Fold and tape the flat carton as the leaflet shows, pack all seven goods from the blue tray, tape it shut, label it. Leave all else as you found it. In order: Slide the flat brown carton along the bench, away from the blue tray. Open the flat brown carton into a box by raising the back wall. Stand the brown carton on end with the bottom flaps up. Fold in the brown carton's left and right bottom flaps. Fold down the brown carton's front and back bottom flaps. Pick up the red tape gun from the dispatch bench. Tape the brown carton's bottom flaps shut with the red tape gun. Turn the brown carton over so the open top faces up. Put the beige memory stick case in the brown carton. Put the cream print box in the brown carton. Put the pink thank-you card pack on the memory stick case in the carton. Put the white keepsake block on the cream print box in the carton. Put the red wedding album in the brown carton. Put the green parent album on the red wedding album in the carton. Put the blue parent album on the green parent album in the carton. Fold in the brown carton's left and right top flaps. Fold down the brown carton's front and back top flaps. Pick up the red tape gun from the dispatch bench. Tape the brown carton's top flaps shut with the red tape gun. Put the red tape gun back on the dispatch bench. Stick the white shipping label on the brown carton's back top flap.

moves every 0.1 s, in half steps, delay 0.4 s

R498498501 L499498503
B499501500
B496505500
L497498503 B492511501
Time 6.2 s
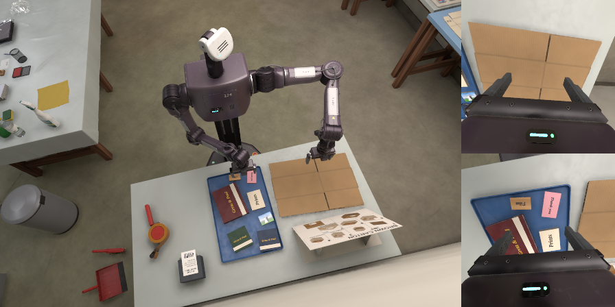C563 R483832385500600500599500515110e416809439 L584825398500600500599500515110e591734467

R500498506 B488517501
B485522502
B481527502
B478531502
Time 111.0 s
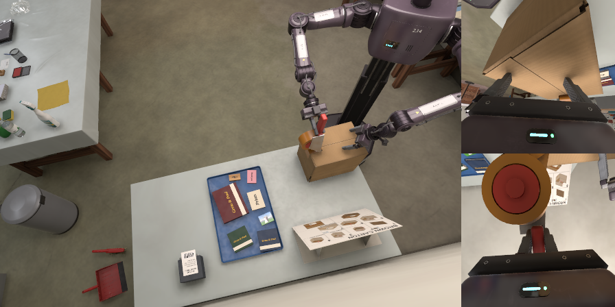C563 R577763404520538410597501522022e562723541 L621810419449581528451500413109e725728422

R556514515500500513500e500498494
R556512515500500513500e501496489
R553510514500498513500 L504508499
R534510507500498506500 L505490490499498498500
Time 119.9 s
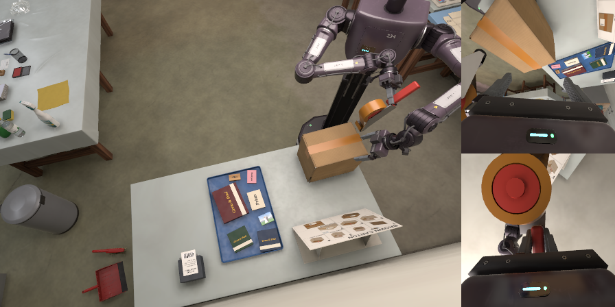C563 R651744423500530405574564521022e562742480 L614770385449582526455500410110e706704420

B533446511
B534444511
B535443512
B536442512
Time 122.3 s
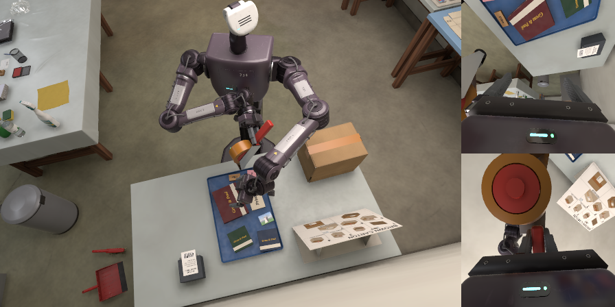C563 R499744383521530407568564536022e401741419 L472770337444582514476500403110e555704391

B523462507
B521465507
B519469506
B516472506
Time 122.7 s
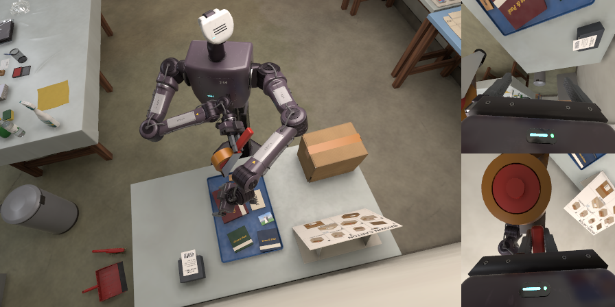C563 R480744375524530408566564538022e380741408 L453770328444582512479500402110e535704385

B514476505
B513479504
B511483503
B508487503
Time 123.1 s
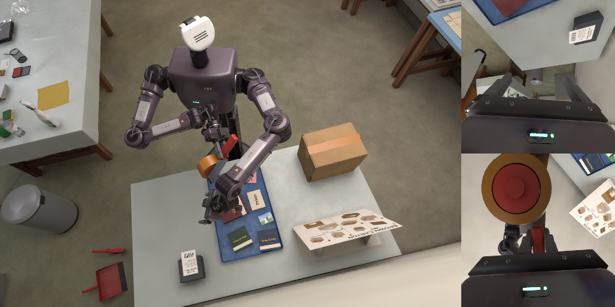C563 R464744368526530408566564539022e365741399 L439770321444582511481500402110e520704380

B506490502
B504494501
hold
hold
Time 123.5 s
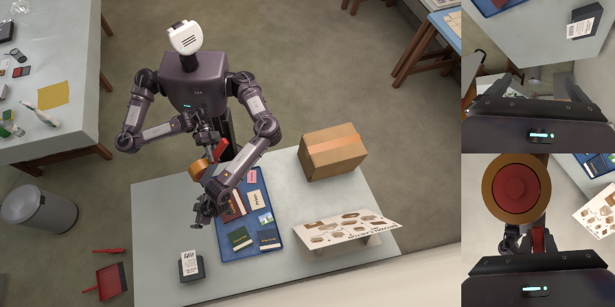C563 R456744364527530409565564540022e356741394 L431769317444582510482500402110e511704377

hold
R470526491496484518500 L525500511489512493500
R435556478495470534500 L545502514480522486500
R423560478495468535500 L543500515478524484500
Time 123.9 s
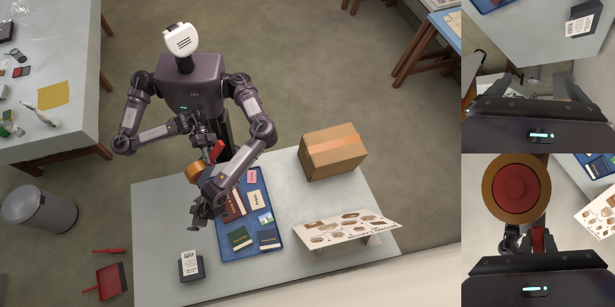C563 R453744363527530409565564541022e353741392 L429770315444582510482500402110e509704375

R432552485496472531500e429612628 L537500515480522484500
R438554485494474532500e455596627 L546500516480522486500
R437560481494470538500e457552608 L556500515480524484500
R431568477495468540500 L561502513477526482500
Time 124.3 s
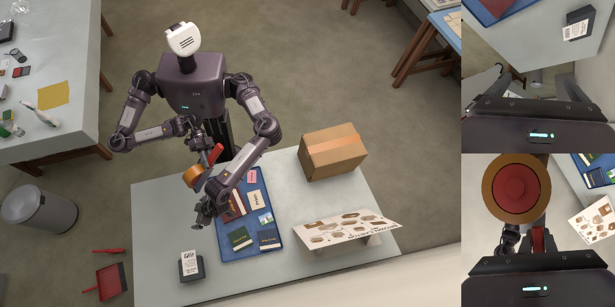C563 R448751360534532412551572546022e340748400 L436770317448585508474494404110e511702377

R424570475495466542500 L559500512475526483500
R419568475495466542500 L557502512477526482500
R420564477493466541500 L555500513476528481500
R421564478493466541500 L556498515475528481500
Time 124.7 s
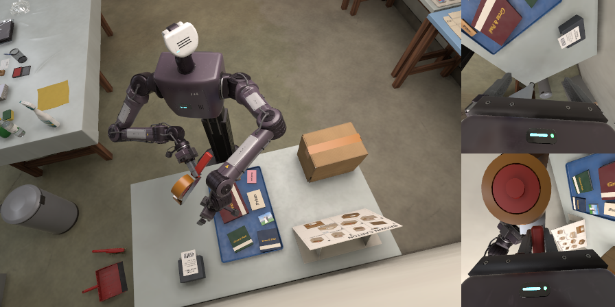C563 R433763356545539420520583552022e327766427 L445770319460592502456483412110e516697381

R423564478493466541500 L556496517475526483500
R423564478493466541500 L558498516477526482500e529486530
R423564478495466540500 L559500512477526482500
R422566476495466540500 L556498510475526483500e539510529
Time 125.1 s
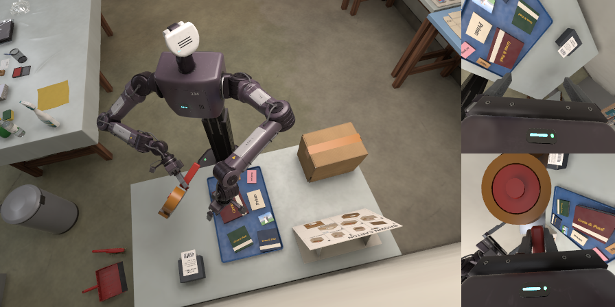C563 R416780350551552432479585549022e314756436 L458771321472596492436475427110e524693386

R421566474492466539500 L554498511475526481500e544520529
R419566475492464539500 L555498513476528481500
R418564477493464541500 L555496513477528482500
R418564477493466541500 L555496513475526483500e546536541
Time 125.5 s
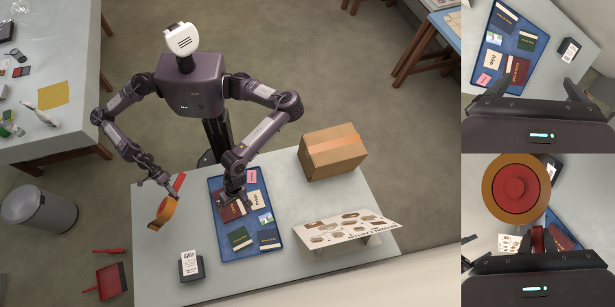C563 R398795344551566444443574535022e310750438 L471771324482596478419473447110e533690394

R418564475493466541500 L555496513475526483500e547544545
R419564475493464541500 L555496513477526482500e547550550
R419562475490464539500 L555496513477526482500
R418564475492466539500 L553498514475526481500
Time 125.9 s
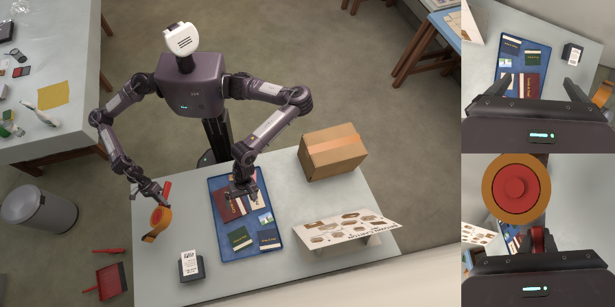C563 R381811338543578455417554513022e311748434 L483770326489592464407477471110e543694403

R419562475491468537500 L549494513475526483500
R429564478492470532500 L544496512480522486500
R449570486495480523500 L530496509486516490500
R472574493496488514500 L516498505491510492500
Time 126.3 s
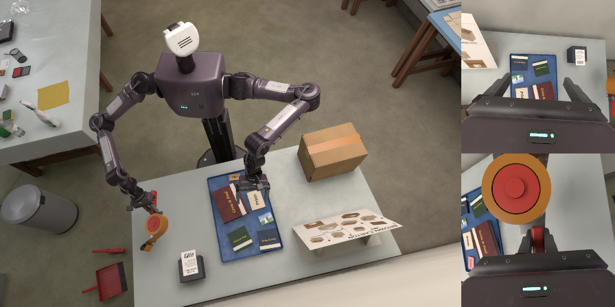C563 R362827332529588462404526485022e314747427 L495770328492586449401487494110e554706415

R489578499 L507498502
R499576503
R501572504 L499498504
R503560503
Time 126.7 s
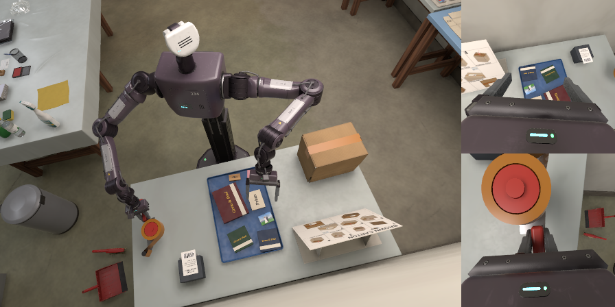C563 R347842327516592464407502465022e320749420 L504769330491578438401498512110e560717429

R501542504
R501524504497500497522
hold
hold
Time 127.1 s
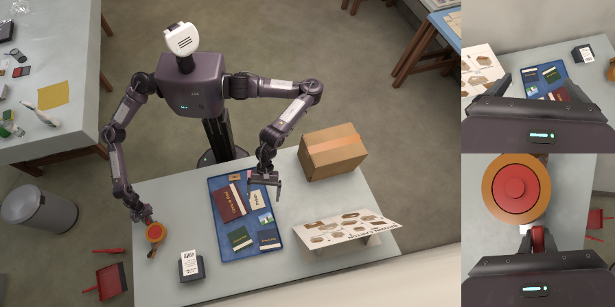C563 R346860326514592464407499462022e328756416 L505769330492577437401500513110e560718430

hold
R499500503500500500500
hold
hold
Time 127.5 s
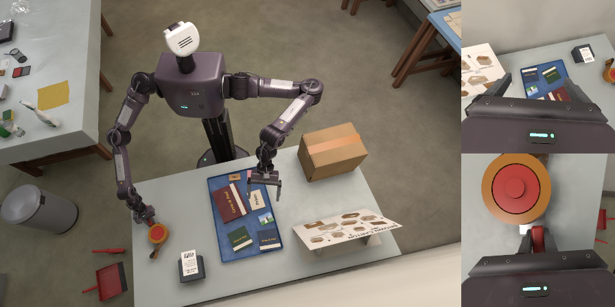C563 R346867326515592464408500462022e332760414 L505769330491577436401500513110e560718430

hold
hold
hold
hold
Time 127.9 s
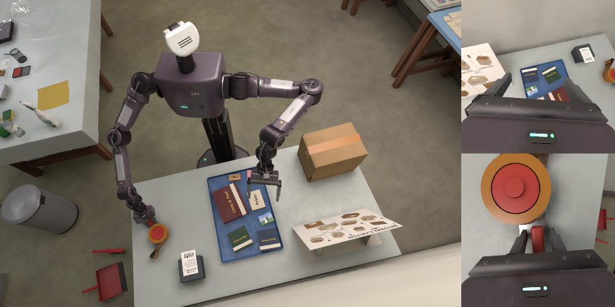C563 R346867327515592464408500462044e332760414 L505769330492577437401500513110e560718430

hold
R498498501 L498498501
L497496499
R500498500
L499498503
hold
R499496504
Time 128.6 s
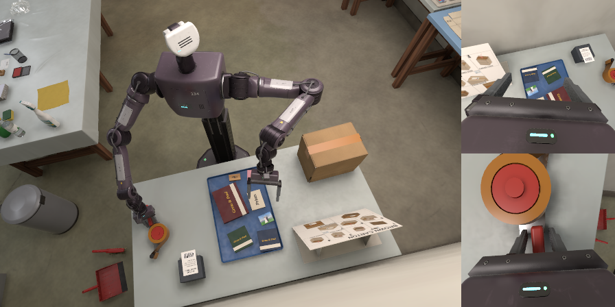C563 R346867326515592464407500462044e332760414 L505769330492577437401500513110e560718430

R494468515
R490434527
R486406534
R490392537
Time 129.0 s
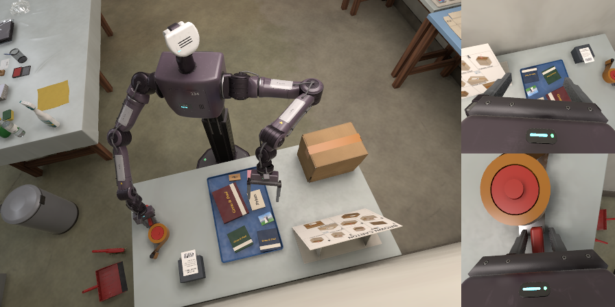C563 R346867326515592464408500462044e333760414 L505769329492577437401500513110e560718430

R493382536
R495376535
R497372535
R496372533
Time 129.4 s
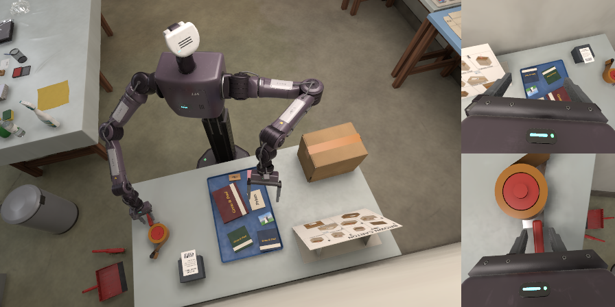C563 R344854331515592464407500462044e321754421 L505769329491577437401500513110e560718430

R495372534
R493374536
R493374536
R495376534
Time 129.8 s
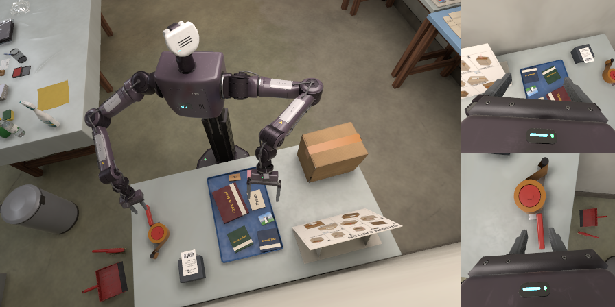C563 R343827338515592463407500462044e309741432 L505769329492577437401500513110e560718430

R498416524
R499468511
hold
hold
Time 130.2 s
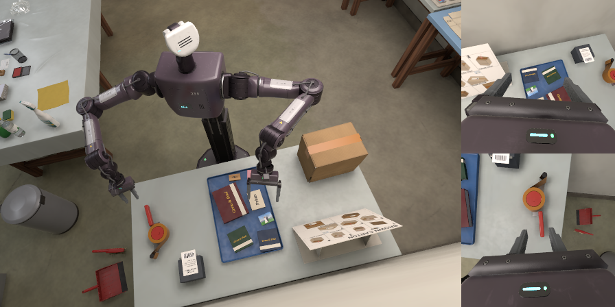C563 R342799346515592463407499462044e304731440 L505769329492577437401500513110e560718430

hold
hold
hold
R501498504
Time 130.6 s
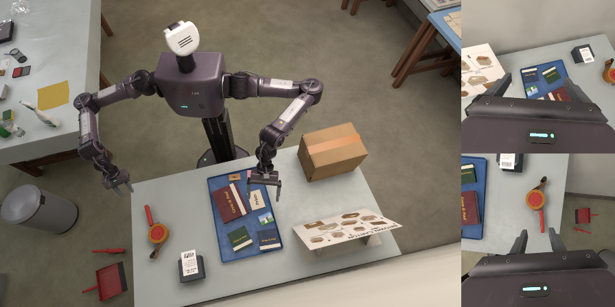C563 R341789348515592464407500462044e303728442 L505769330492577437401500513110e560718430

hold
R501498502
hold
hold
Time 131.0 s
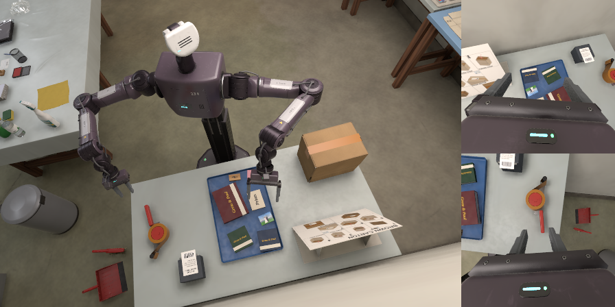C563 R341789348515592464407500462044e303728442 L505769329492577437401500513110e560718430

hold
B500504502
B499511505
B497519508
B496525511
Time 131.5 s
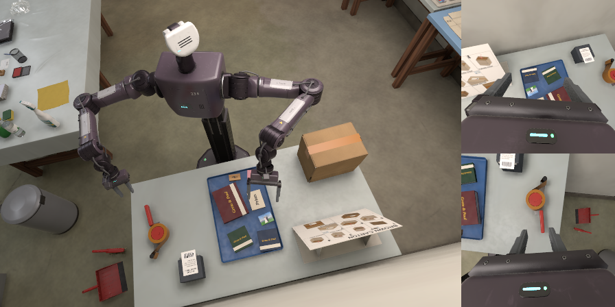C563 R341789348515592464407500462044e303728442 L505769329492577437401500513110e560718430

B495531513
B494537516
B493542518
B492546520
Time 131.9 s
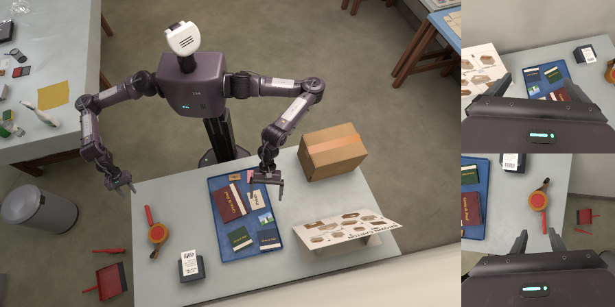C563 R346789347516592464408501461044e308728440 L510769330493577436401501512110e565718431

B492550521
B491554523
B491557525
B490559526
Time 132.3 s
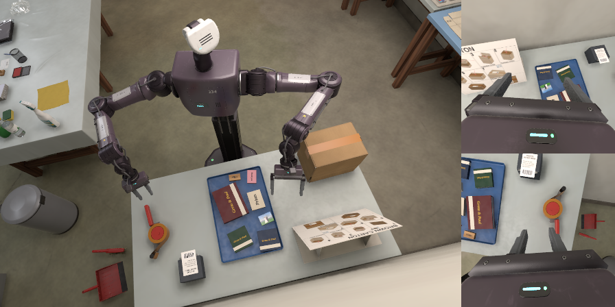C563 R370789344517592465410500456044e326728434 L534769335496577436400500507110e583718439

B490561526
B489561527
B489561527
B489561527
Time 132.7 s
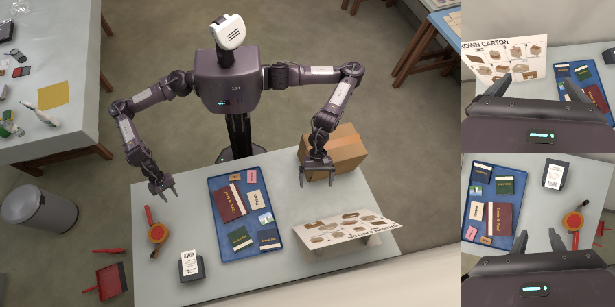C563 R402789341520592466413500450044e352728428 L567769343500577436400500500110e609718450

B490560526
B491558525
B491555524
B491552522
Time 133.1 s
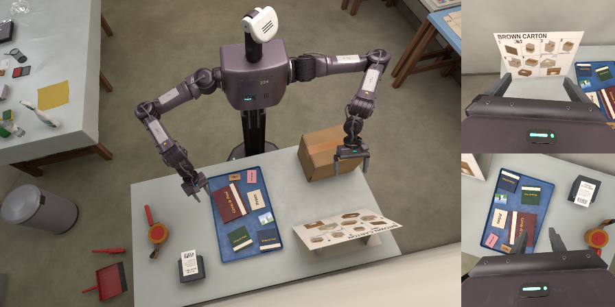C563 R442789340522592468418500443044e384728423 L606769357505577436400500492110e638718467

B492548521
B493544519
B494539517
B495534514
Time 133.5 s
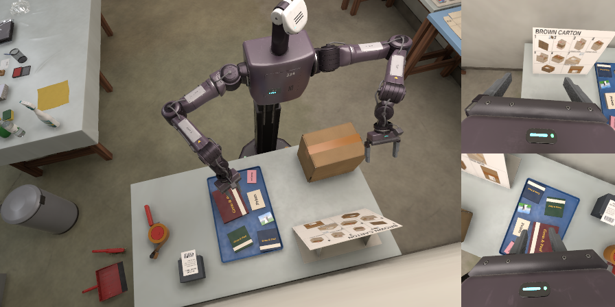C563 R479789342525592470423500437044e414728420 L641769372510577437401500484110e664718484

B496528512
B496521509
B497515506
B499508504
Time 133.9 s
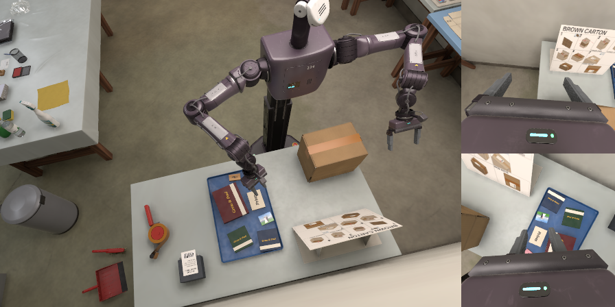C563 R506788346526592471426500432044e438728420 L666769386514577437402500478110e683718498

hold
hold
hold
hold
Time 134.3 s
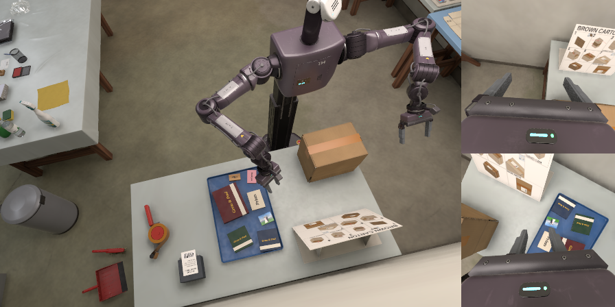C563 R520789349527592472428500430044e449728421 L679769393516577438403500475110e692718506

hold
R519508519513520487494 L489516506503488522468
R536520530527538474487 L475532507507476544460
R538524531532544470500 L468536505509472552460
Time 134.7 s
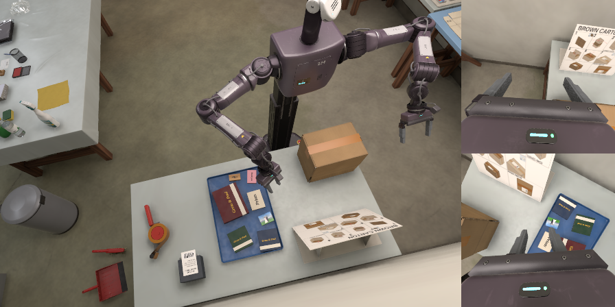C563 R520789349527592472429500430044e450728421 L679769393516577438403500475110e692718507

R538522529532544470484 L468534505509470552460
R536520532533544472500 L468534507511470551460
R535518535535544473500 L470532510511470551460
R533514535536542475500 L470528512514470548460
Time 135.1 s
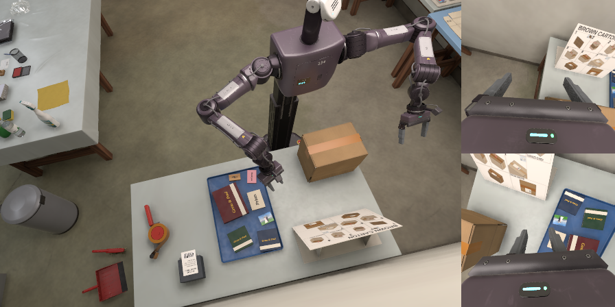C563 R524791352533592477420514442044e450729421 L677773394509580441407485466110e693717505

R531514536538540474500 L471526514516470547460
R531514534540542476500 L473526513516470547473
R530512532541540478500 L473526513518470547500
R528508533542538479500 L473522513522470547500
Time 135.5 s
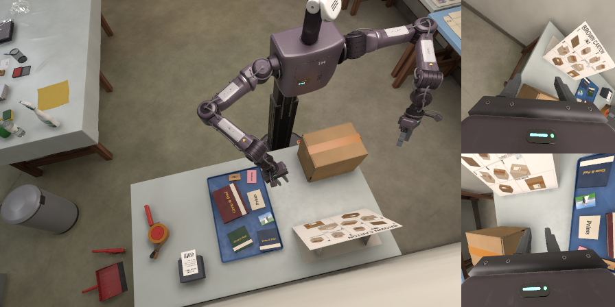C563 R533796358546588487412543479028e450733422 L670781394488584448430456444069e693717504

R526508533544538481500 L474518515524470547500
R526506533547538482500 L476516517524470545500
R524504534547536482500 L478514516525470542500
R522502535547534484500 L479512518528472543500
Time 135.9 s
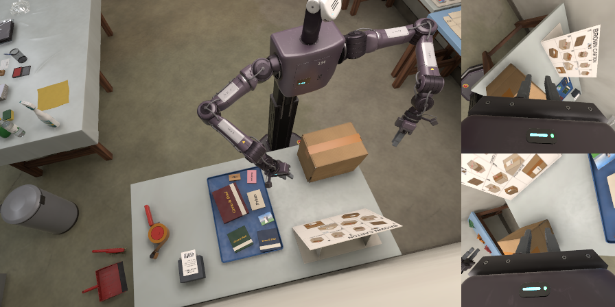C563 R540799366559581496421558521028e449735424 L664787397469583454464445425027e693717503

R520500533550534485500 L478510516529474543500
R521498531550532485500 L481508517531474540500
R519498531552530486500 L483508518533474540500
R517496532553530488500 L485506518533474542500
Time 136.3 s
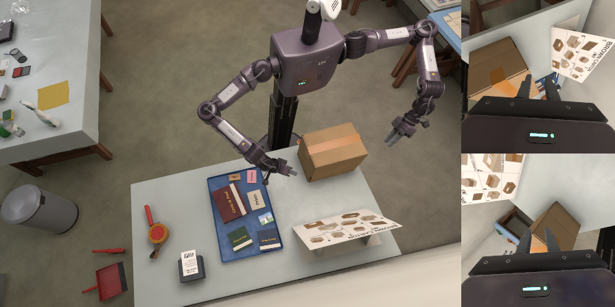C563 R546801373570571505442553561028e449738426 L659791400451577460502455411027e693718502

R515496531553528488500 L486504520533476542500
R512494530553526488500e498508507 L486502522534478539500
R510494530556524489500e498506507 L489502523536480538500
R510492530556524491500 L491500522538480538500
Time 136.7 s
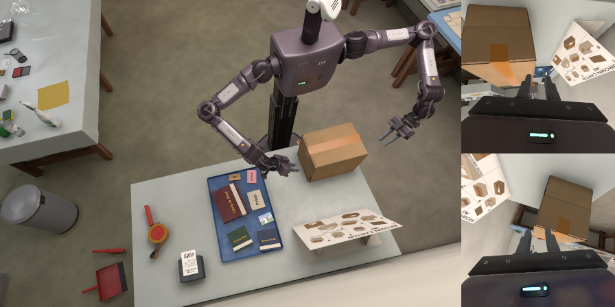C563 R551801379579560512465528590028e448741428 L655793403435568466531483407027e693719501

R510492528558522491500 L493498522540482537500
R507492527558520491500 L493498523540484537500
R505490526559518493500 L496498527540484537500
R503488528559516493500 L501496527540486537500
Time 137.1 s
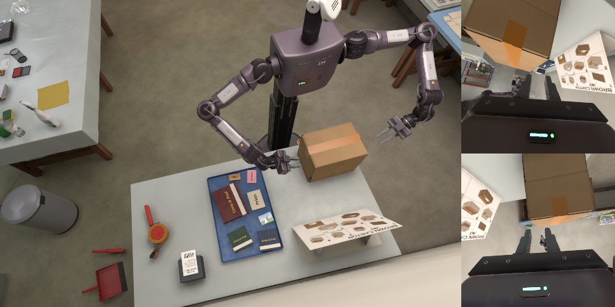C563 R554800386587547517486490598028e447742431 L652794407421554470547520414027e693720500

R501490529559514493500 L501498527542488536500
R501504527559512495500 L501514529544490536500
R500522525561510494500 L504530530544492536500
R498544524558508495500 L508550529541494533500
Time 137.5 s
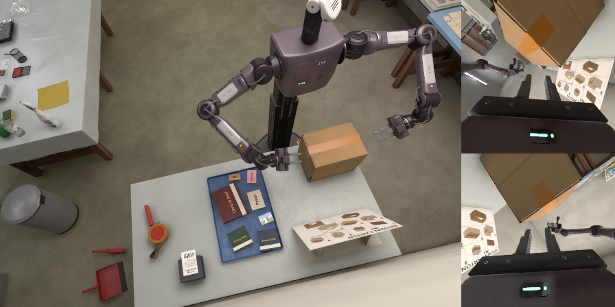C563 R556798391592532521499448585028e446745434 L651794412412539473546558433027e693722499

R497558522551506495500 L507564527538496529500
R496566520549506496500 L507572527535496528500
R494574521549504496500 L508582529537496528500
R493580523549504496500 L508588531537498528500
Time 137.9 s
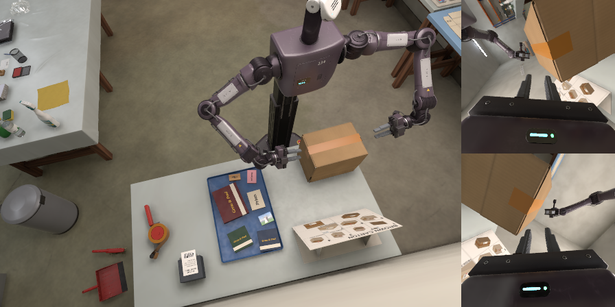C563 R557799397596517524503415553028e447749437 L652797418405521476530587461027e693725497

R496556514533502497500 L504564524526498521500
R498522507513500500500 L499526511511498509500
hold
R497500503
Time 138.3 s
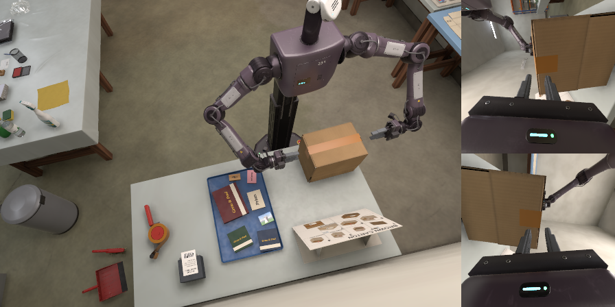C563 R556814401597505524501401515028e453760438 L654814424403507477509599488027e691739491

hold
R507526502 L487524498
R521562506 L473560495
R530576509 L461574490
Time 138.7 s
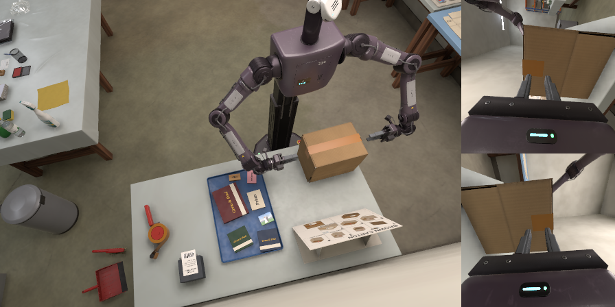C563 R556822403597500523500400500028e457765438 L655822427403500477499600500027e688749488

R535570509 L456568490
R540548512 L453546493
R541522514 L454522495
R534508512500502500500 L463508496
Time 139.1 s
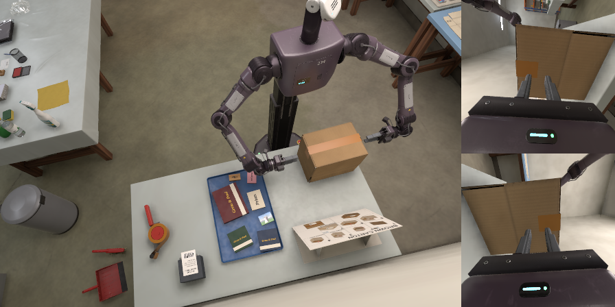C563 R558828404597500523500400500028e461768435 L652828426403500477500600500027e685753485

R524502509 L472500497
R512498504 L482498498
hold
hold
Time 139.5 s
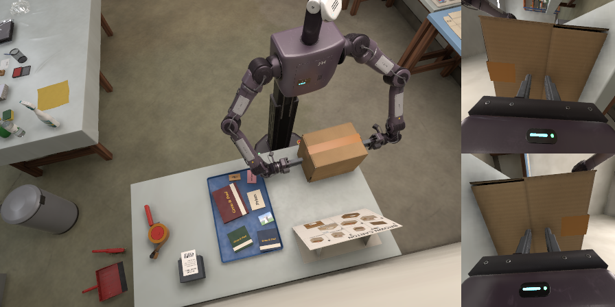C563 R567839406597500524500400500028e471775433 L643839424403500477500600500027e679762481

R503470503484498495500 L491470499484500495500
R499444504465498491500 L489444498466500493500
R491442505452500489500 L480444498452502489500
R483456506442500486500e462468500 L472456499440502487500
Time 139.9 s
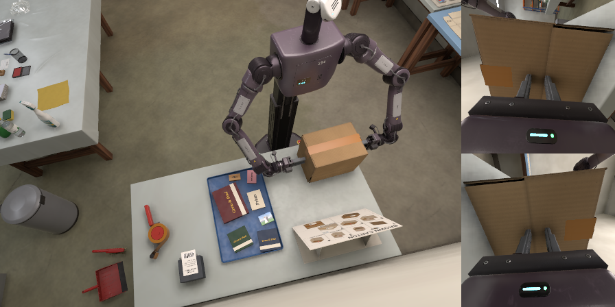C563 R570840406597500522500400500028e472776433 L640840423403500477500600500027e679762481

R478466503435500484500e468466492 L467466496434500487500
R477474501433500483500 L466474495434500487500
R479484501433500483500 L466482495433502485500
R482490502433500485500 L469490496432502485500
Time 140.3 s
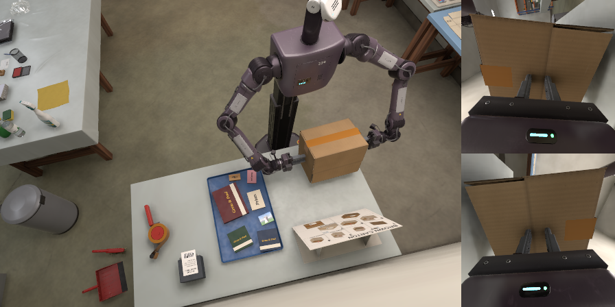C563 R568831406597500522494404528028e465772435 L638831423403501477507596472027e684755485

R482494504432500485500 L472494497432500485500
R482496504432500485500 L470494498432500487500
R482494504433500485500 L470494498432500487500e493508479
R482496502433500485500 L470496498432500485500
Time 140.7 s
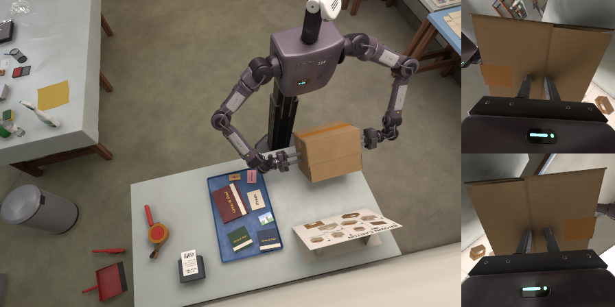C563 R563827405598500522484431570028e459766434 L632826422402501478517569430027e686752486

R484496501432500485500 L471496495432502485500
R482496502432500485500 L471496495432502487500
R482498504432500485500 L470496498432500487500
R482498504433500485500 L470496500432500487500
